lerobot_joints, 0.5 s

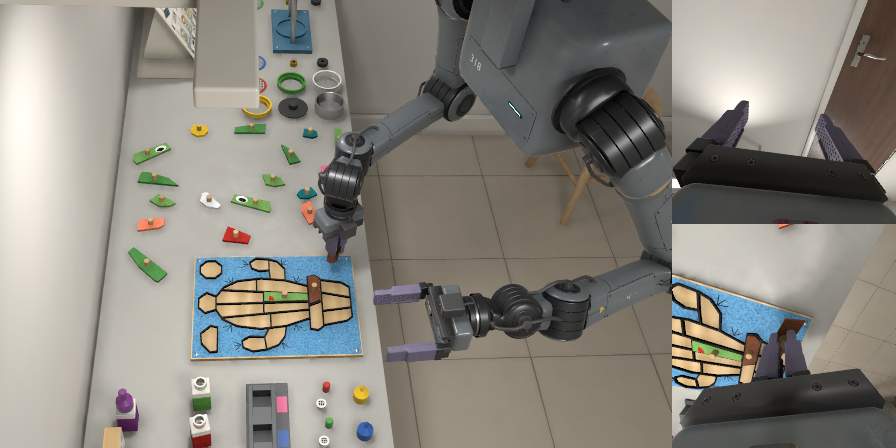R joints -13 3 -17 106 -34 -93 -47, 310 -108 73, 0 0 -100, -99 -15 0, 11. L joints -36 14 22 137 -25 -7 29, 428 296 399, 97 -26 -3, 26 97 0, 94. Torso joints 573. Base. Camera 875 893 1470, -32 -57 -75, -91 40 8
{"right_j1.pos": -13.3, "right_j2.pos": 2.8, "right_j3.pos": -17.2, "right_j4.pos": 105.6, "right_j5.pos": -34.3, "right_j6.pos": -92.6, "right_j7.pos": -46.8, "right_grip.pos": 11, "left_j1.pos": -35.6, "left_j2.pos": 13.9, "left_j3.pos": 22.2, "left_j4.pos": 137.2, "left_j5.pos": -24.7, "left_j6.pos": -6.7, "left_j7.pos": 28.5, "left_grip.pos": 100, "t1.pos": 572.9, "forward.pos": 0.0, "left.pos": 0.0, "turn_left.pos": 0.0}

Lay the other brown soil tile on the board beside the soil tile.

{"right_j1.pos": 4.0, "right_j2.pos": -3.3, "right_j3.pos": -27.2, "right_j4.pos": 86.5, "right_j5.pos": -33.4, "right_j6.pos": -92.3, "right_j7.pos": -47.1, "right_grip.pos": 0, "left_j1.pos": -35.6, "left_j2.pos": 13.9, "left_j3.pos": 22.2, "left_j4.pos": 137.2, "left_j5.pos": -24.7, "left_j6.pos": -6.7, "left_j7.pos": 28.5, "left_grip.pos": 100, "t1.pos": 572.9, "forward.pos": 0.0, "left.pos": 0.0, "turn_left.pos": 0.0}
